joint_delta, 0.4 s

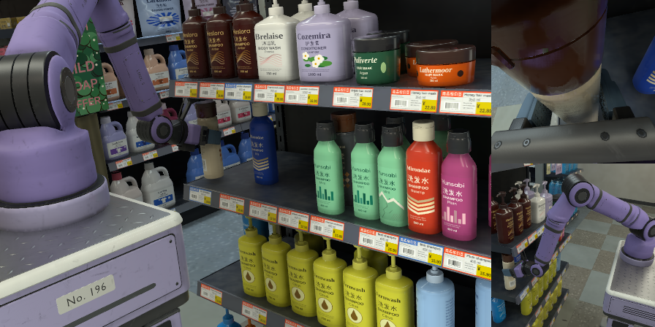R joints -45 59 -11 108 42 -55 -2, 858 262 902, 94 0 -33, -1 -100 0, 55. Camera -150 -972 1251, 65 71 -27, 71 -69 -10

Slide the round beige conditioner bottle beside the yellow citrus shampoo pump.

R493488494547485475530492
